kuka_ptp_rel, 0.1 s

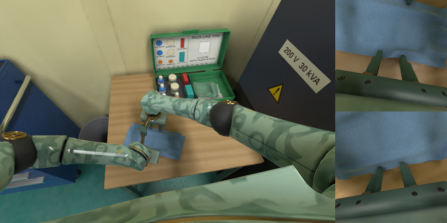R joints 52 0 -80 46 77 -82 -82, 463 -25 14, -1 0 -100, 42 91 0, 38. L joints 57 16 -115 95 42 -70 103, 342 19 16, 34 -16 -93, -43 -90 0, 40. Torso joints 442. Base. Head -11 56. Camera 104 -14 687, 55 -11 -83, -20 -98 0

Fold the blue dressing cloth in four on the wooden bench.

R: PTP_REL {A1 0.06, A2 -0.25, A3 -0.04, A4 -0.37, A5 0.02, A6 -0.15, A7 -0.01}
R: GRIP(38.4)
